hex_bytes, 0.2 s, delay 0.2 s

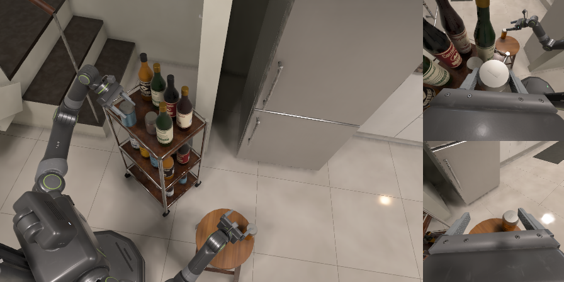R 269 1362 394, 62 52 59, 69 0 -72, 110. L -267 1031 771, 69 67 -28, -38 0 -93, 65. Camera 2060, 8 85 52, 100 -10 0

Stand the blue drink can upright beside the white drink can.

7688758C36A28338BF00072D65C8DA88882F7987ED
